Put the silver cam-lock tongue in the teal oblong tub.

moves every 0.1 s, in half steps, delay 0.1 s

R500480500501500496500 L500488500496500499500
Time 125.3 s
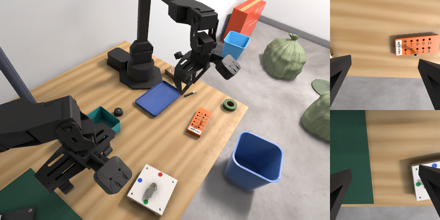C549 R469617298498600499558502581066 L530605365500600501559499581066

L496492491496492499500
L490498476496482501500
L480510449495464503500
L468522423493448506496
L459530403489434507500
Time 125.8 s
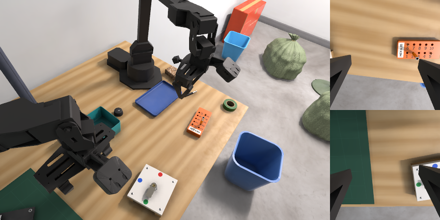C549 R469616298498600499558502581066 L528608359497600501543500591065

L456534391490426509492
L456534383490424509500
L455532379490424509495
L454532379490424509500
L452530380488424509495
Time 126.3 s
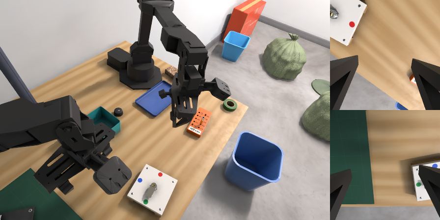C549 R469616298498600499558502581066 L518618335493600494480504598048

L454532381488422509500
L456532383488422509495
L459538386488422509500
L461548392488424509500
L468562407490424509500
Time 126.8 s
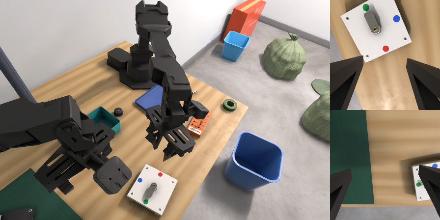C549 R469616298498600499558502581066 L511628316492599486433505574042

L479574427490428509500
L490572449489442507500
L499560467490464502497
L500544484
L500522492
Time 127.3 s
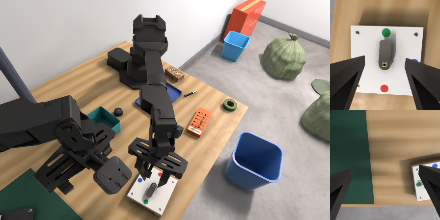C549 R469616298498600499558502581066 L508643306494598479410504543039

hold
hold
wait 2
L497508495498498500500
L497526495498498500497
L497542495498496500500
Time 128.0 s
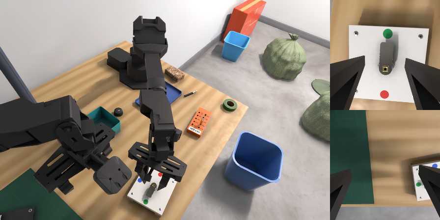C549 R469616298498600499558502581066 L509646305495598479410504543039

L497546495498496499496
L497538495
L497526495
L497512495
hold
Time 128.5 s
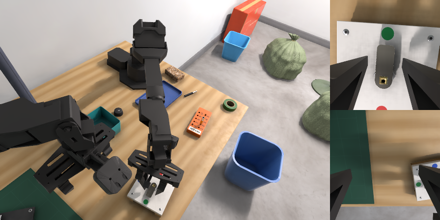C549 R469616298498600499558502581066 L508655305495598479409504541034

hold
hold
L497492497498500500466
hold
hold
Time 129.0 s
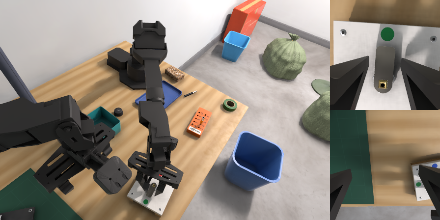C549 R469616298498600499558502581066 L508656305495598479409504541022

hold
hold
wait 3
L497474497
L497458497
L496434499
